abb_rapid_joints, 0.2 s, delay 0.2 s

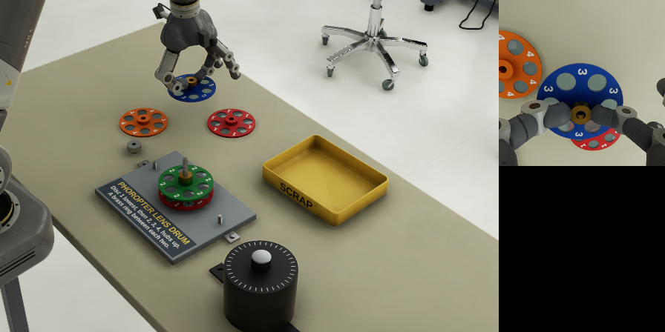R joints 1 24 8 99 -23 63 0, 621 51 73, 7 -1 -100, 99 -12 7, 20, tips 0 -24 158, 30 95 176, 0 19 161, -30 95 176. Torso joints 656. Camera -417 -1040 1043, 59 52 -62, 68 -73 3
MoveAbsJ [0.9,24.1,8.4,99.0,-22.7,62.6,-0.3], vmax, fine, tool0;
g_MoveTo 19.8;
Set_thumb [0.0,-23.8,158.2];
Set_index [30.3,94.6,176.1];
Set_middle [0.0,19.3,160.5];
Set_ring [-30.3,95.5,175.9];
Set_torso [656.1];

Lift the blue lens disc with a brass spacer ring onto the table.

MoveAbsJ [-3.3,33.3,8.2,91.4,-23.7,60.1,5.0], vmax, fine, tool0;
g_MoveTo 5.2;
Set_thumb [0.0,-12.9,152.8];
Set_index [30.3,95.4,175.4];
Set_middle [0.0,1.6,151.2];
Set_ring [-30.3,96.2,175.8];
